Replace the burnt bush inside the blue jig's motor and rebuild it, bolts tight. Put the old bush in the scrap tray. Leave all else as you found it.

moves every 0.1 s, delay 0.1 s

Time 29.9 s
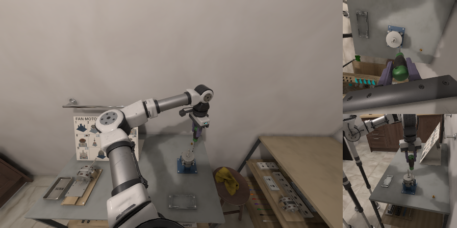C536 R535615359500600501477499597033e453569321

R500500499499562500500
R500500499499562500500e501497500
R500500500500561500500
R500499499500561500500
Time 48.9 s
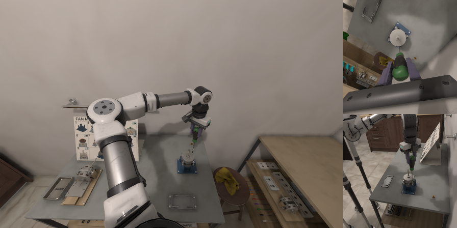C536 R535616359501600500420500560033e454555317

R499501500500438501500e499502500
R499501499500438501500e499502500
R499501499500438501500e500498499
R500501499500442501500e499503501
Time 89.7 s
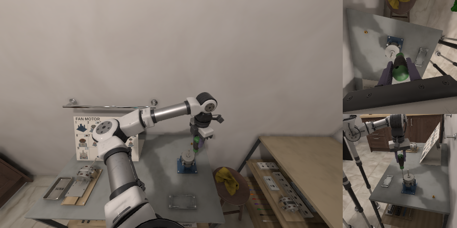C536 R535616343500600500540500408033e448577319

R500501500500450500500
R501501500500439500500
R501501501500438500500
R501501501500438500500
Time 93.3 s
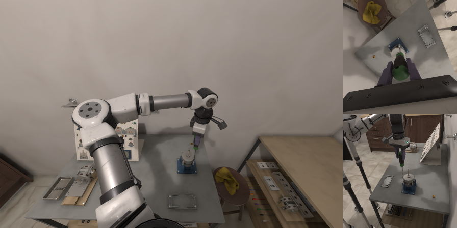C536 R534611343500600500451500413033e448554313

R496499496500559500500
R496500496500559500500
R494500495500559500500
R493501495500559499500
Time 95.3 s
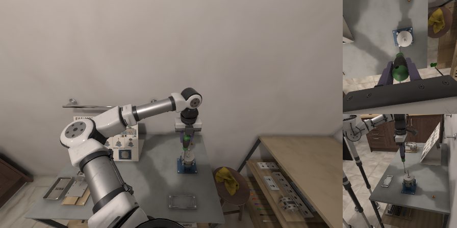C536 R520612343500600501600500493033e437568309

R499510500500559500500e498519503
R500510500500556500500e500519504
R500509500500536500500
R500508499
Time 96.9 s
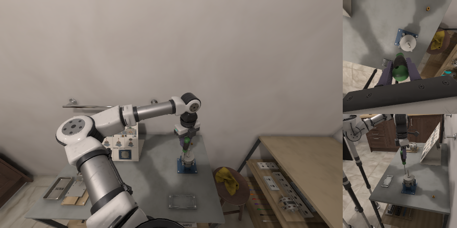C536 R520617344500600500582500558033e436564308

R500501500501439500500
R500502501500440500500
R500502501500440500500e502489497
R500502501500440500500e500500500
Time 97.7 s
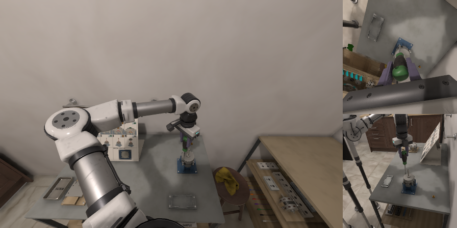C536 R519617344500600501429500570033e437555305

R499502501500440500500e500501500
R500502500500440500500e500499499
R500501500500440501500e498503500
R500502500500440501500e499499499
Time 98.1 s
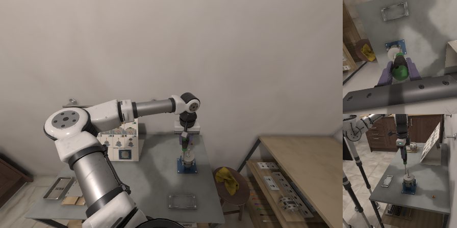C536 R519617344500600500400500490033e437555305

R500501500500443500500e498505501
R500497499501463500500e498507501
R500493500501490500500
R500494501500523500500
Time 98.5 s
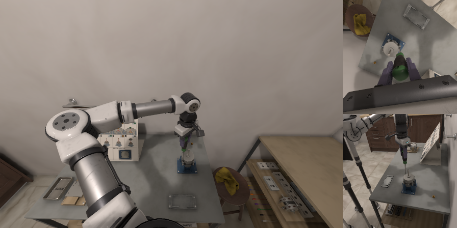C536 R519616344500600501426501432033e437557305

R500497500500548500500
R501500500500560500500e499513505
R501500501500562500500
R501499501500562500500
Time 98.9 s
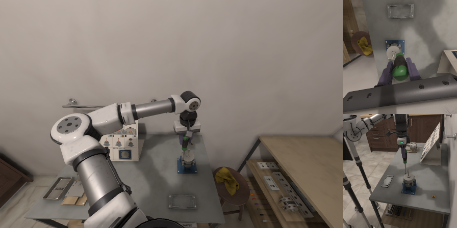C536 R519615344500600501400500493033e436561306

R500500500500562500500
R500500500500562500500
R501500500499562500500
R501500500499562500500
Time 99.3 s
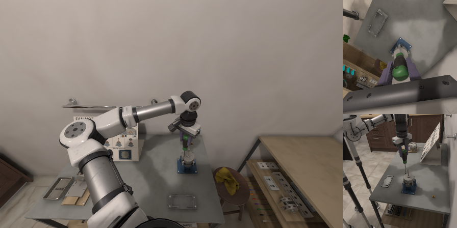C536 R519615344500600501433500574033e436568308

R500500500500562500500e500505501
R500500499500562499500e499497498
R500500499500561500500
R501499499500561500500e500502501
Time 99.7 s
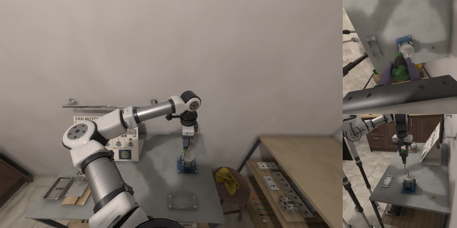C536 R520615344500600500516499599033e436570309

R501500500500562500500e499497499
R500500499499562500500
R500500499499562500500e500499500
R500500500500562500500e498496498
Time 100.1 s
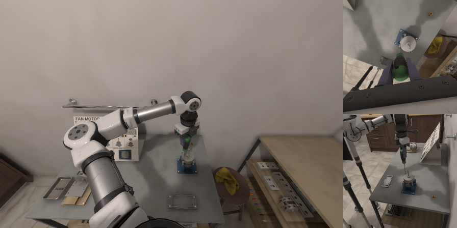C536 R520615344500600500587500550033e436571309

R499500500500562500500
R499500499500562500500e498502499
R500500500500562500500e500496499
R500501500500562500500
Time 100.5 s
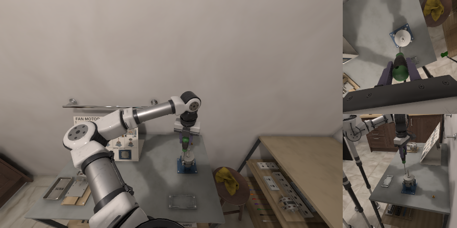C536 R519615344500600501593500463033e436571309

R500503500500558500500
R500505500500537500500
R500505500500514500500
R500503500
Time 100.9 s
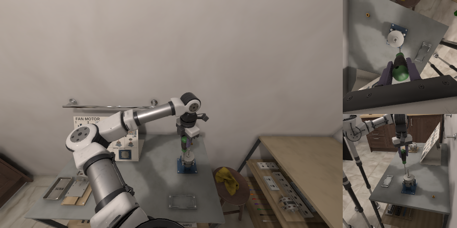C536 R519617343500600500550500414033e436574310

hold
hold
R500502501500475500500
R500501500500450500500
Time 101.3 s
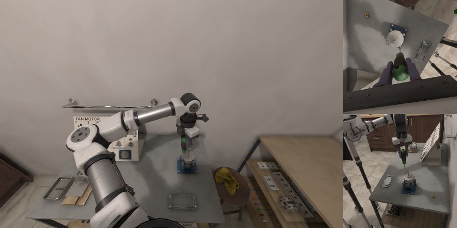C536 R519617344500600500552500415033e436574310

R500501500501438500500
R501501501501438500500
R501501501500438500500
R500501501500438500500
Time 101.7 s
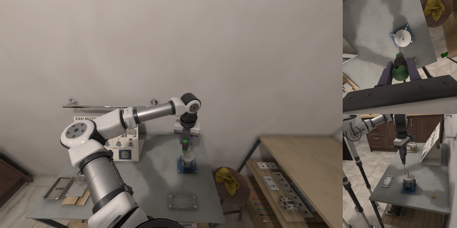C536 R520617344500600500599500485033e436569309

R500501501501438500500
R500501501501438500500
R500501501500438500500
R500501501500438500500
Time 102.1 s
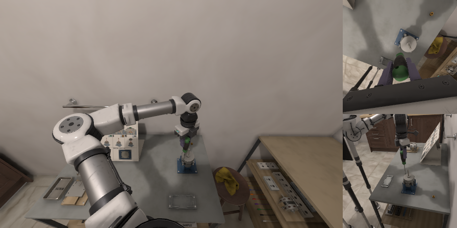C536 R520617344500600500573500568033e437562307

R500501501501438500500e502485495
R500501501501438500500e500495498
R500501501501438500500e500496498
R500501501501438500500e499502500
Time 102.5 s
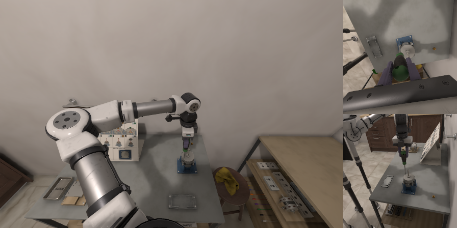C536 R519617344500600500492500600033e437556305

R499501500501438500500
R499501500501438500500e499504500
R499501500500438500500e500502500
R500501501500438501500e499503501
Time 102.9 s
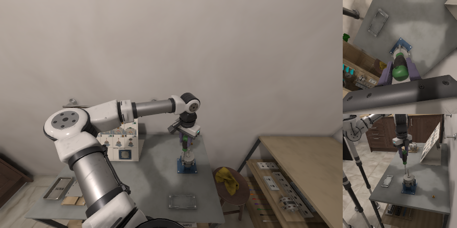C536 R519617344500600501417500556033e437556305

R500501500500438501500e500501501
R500501500500438501500e500499500
R499501500500438500500e499502500
R499501499500442500500
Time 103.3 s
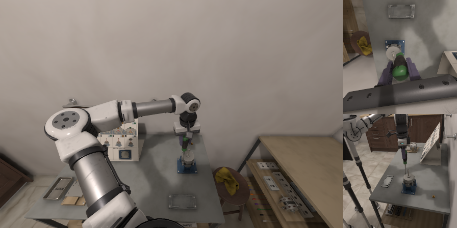C536 R519617344500600500405500470033e437556305

R500497499501463500500
R501493500500490501500
R501493501500523501500
R500497501500548500500e497519506
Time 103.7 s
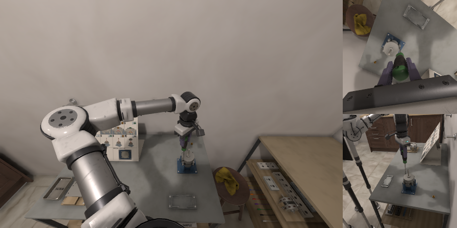C536 R519615344500600501423500436033e437554304

R500500500500560499500
R500500500500562500500
R501500500500562500500e500510504
R501500500500562500500
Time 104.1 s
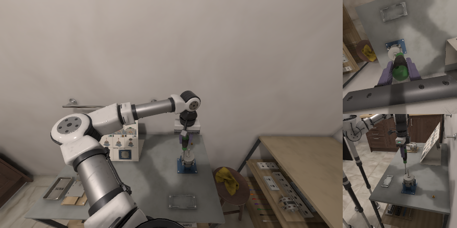C536 R519615344500600501401500516033e436561306

R500500500500562500500
R500500500500562500500
R501500500499562500500
R501500500499562500500
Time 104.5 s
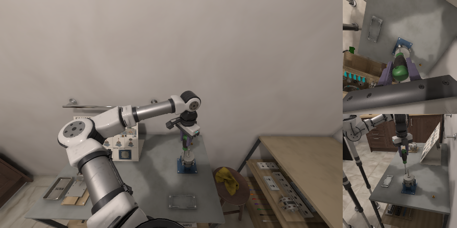C536 R519615344500600501451499587033e436567308

R501500500500561500500e500507502
R500500500500561499500e501499500
R500499499500562500500
R500499499500562500500e500504501
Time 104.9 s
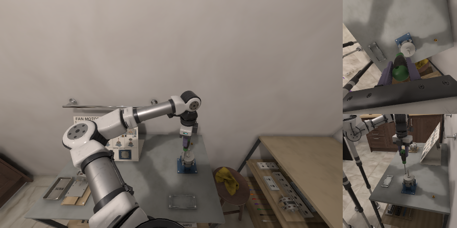C536 R520615344500600500537500593033e436570309

R501500499500562500500e500496499
R500500500499562500500
R500500500500562500500e500504501
R500500500500562499500e500497499
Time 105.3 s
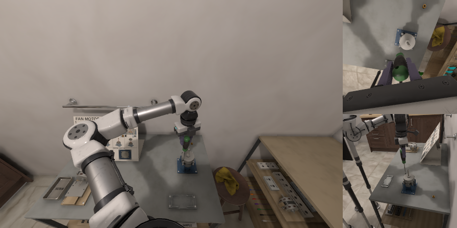C536 R520615344500600500596500529033e436570309

R499500499500562500500
R499500499500562500500
R500502500500562500500
R500504500500558500500
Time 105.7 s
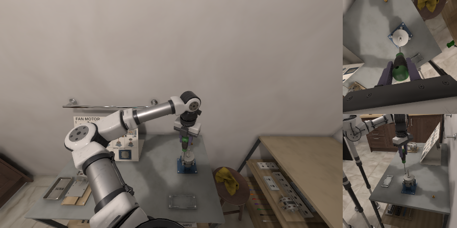C536 R519615344500600501582500443033e436573309

R500504500500537500500
R500504500500514500500
R500503500
R500502500
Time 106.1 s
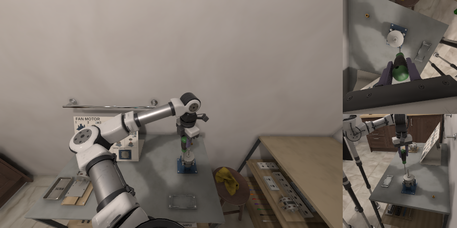C536 R519617344500600500550500413033e437577311

hold
hold
R500501500500475500500
R501501501500450500500
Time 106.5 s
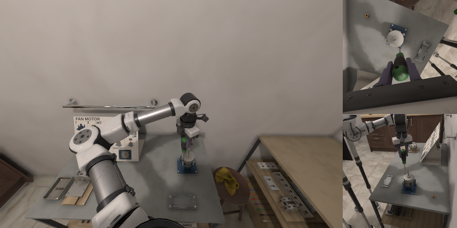C536 R519617344500600501553500415033e436577310

R501501501500439500500
R501501501500438500500
R500501500501438500500
R500501501501438500500
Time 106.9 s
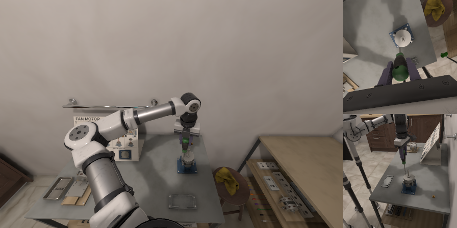C536 R520617344500600500599500486033e436572309

R500501501501438500500
R500501501500438500500
R500501501500438500500
R500502501501438500500
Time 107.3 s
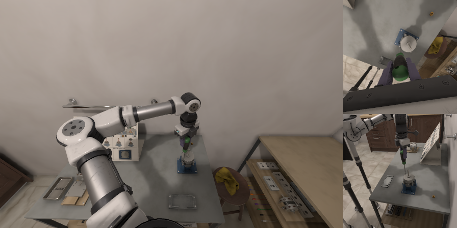C536 R520617344500600500573500568033e436565308

R500502501501438500500
R500502501501438500500
R500502501500438501500e502486496
R500502501500438501500e500496499
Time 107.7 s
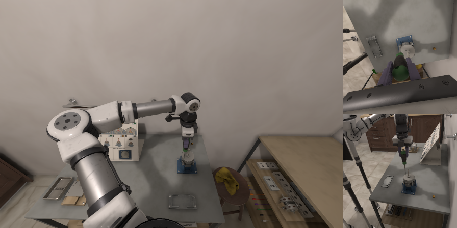C536 R520617344500600500492500600033e437557305

R499502500501438501500e499497498
R499502500501438500500e498503499
R499502500501438500500
R499502500500439501500e499504501
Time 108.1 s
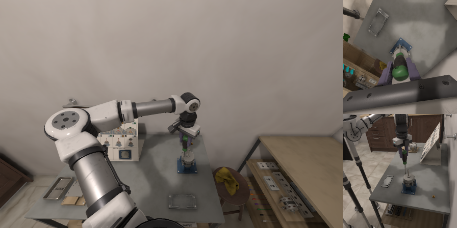C536 R519617344501600500417500556033e437556305

R499502500500439501500e500502501
R499502500500438501500e499503501
R499502500500438501500e499501500
R500501499500442501500
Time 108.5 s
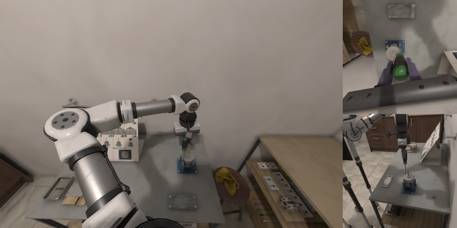C536 R519617344501600500405501470033e437556305

R500497500500463501500
R500494500500490500500e502487495
R500494500500522500500
R500497500500547500500
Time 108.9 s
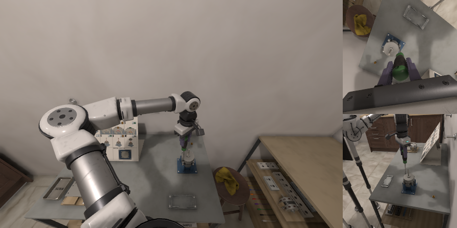C536 R519615344501600500423501436033e437552303

R500499501500560500500
R500500501500562499500
R501500500500562499500
R501500500500562500500
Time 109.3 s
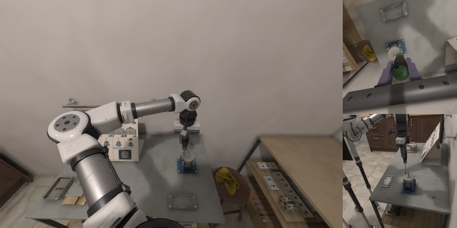C536 R519615344501600500401501515033e436559305

R501500500500562500500
R501500500500562500500
R501500500500562500500
R501500500500562500500
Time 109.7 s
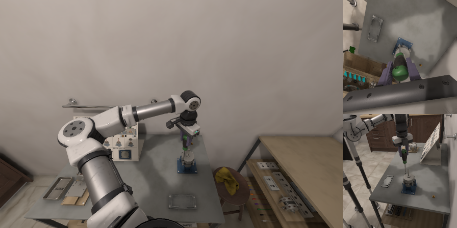C536 R519615344500600501451500587033e436566308

R500500500500562500500e501509503
R500500499500562500500e500500500
R500499499500562500500
R500500499499562500500e500504501
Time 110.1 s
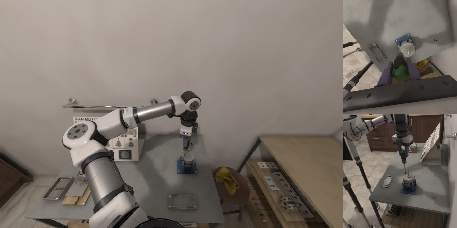C536 R520615344500600501537499593033e436570309

R501500500499562500500e500498500
R500500499500562500500e499499499
R500499499500562499500e499500499
R499500499500562500500e499496498
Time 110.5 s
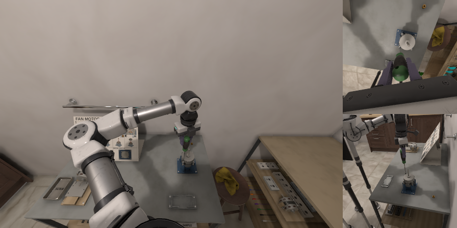C536 R520615344500600501592500539033e436571309

R499500500500561500500
R500500500500562500500
R500502500500562500500
R500504500500558500500
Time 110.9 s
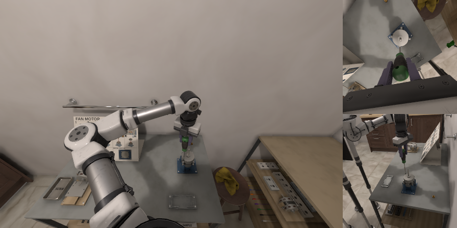C536 R519615344501600501582500443033e436572309

R500504500500537500500
R500504500
R500503500500502500500
R500502500
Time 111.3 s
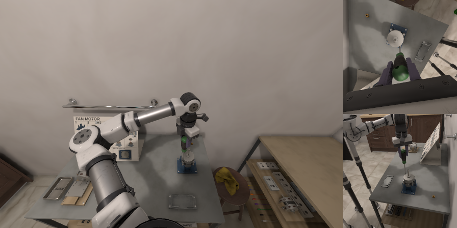C536 R519617344500600501550500413033e437577310

hold
hold
R500502501500475500500
R501502501500450500500
R501501501500438500500
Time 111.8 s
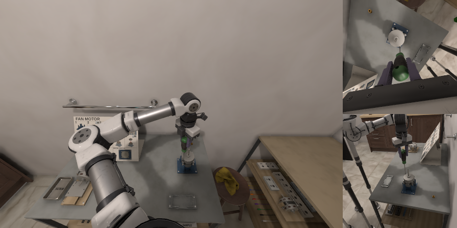C536 R519617344500600500568500427033e436576310

R500501500501438500500
R500501500501438500500
R500501501500438500500
R500501501500438500500
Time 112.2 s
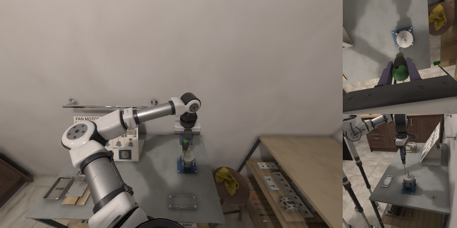C536 R520617344500600501600500508033e436570309

R500501501500438500500
R500501501501438500500
R500501501501438500500
R500501501500438500500
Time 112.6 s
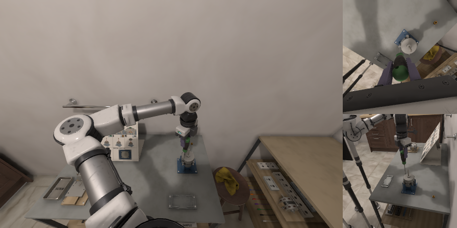C536 R520617344500600500556500583033e436563307

R500501501500438500500
R500501501500438501500e502488497
R500501500501438501500e500497499
R499501500501438501500
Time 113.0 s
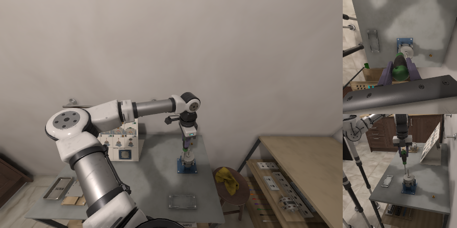C536 R519617344500600500470500595033e437556305

R499501500500438500500e499503500
R499501501500438500500
R499501500500438501500e499504501
R499501500500438501500e500501500
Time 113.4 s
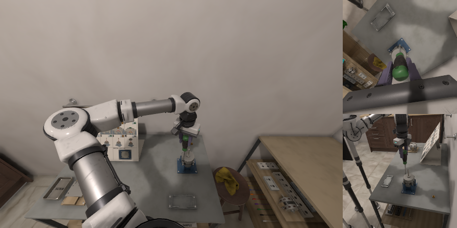C536 R519617344501600500407501536033e437555304

R500501500500438501500e499503501
R499501500500438501500e500500500
R500501499500442501500
R500497499500463501500e500495498
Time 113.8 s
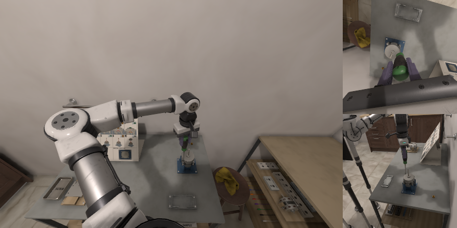C536 R519616344501600500414501450033e437556305

R500493500500490500500
R500494500500523500500e498513504
R500497501500548500500
R500499501500560500500
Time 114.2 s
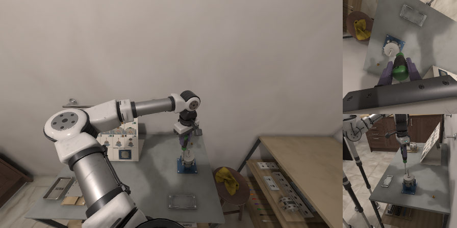C536 R519614344500600500413501451033e437556305

R500500501500562500500
R501500500500562500500
R501500500500562500500
R501500500500561499500
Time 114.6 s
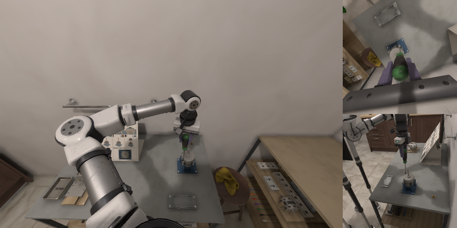C536 R519614344500600500407500538033e436564307

R500500500500561499500
R501500500500562500500e500505502
R501500500500562500500e501499501
R501500499500562500500
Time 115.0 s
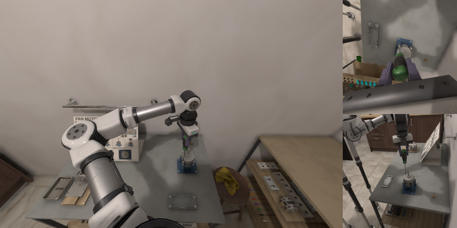C536 R519615344500600501471499596033e436570309

R500500499500562500500e500501500
R500500499500562500500e500496499
R500499499500562500500
R500499499499562500500e500503501
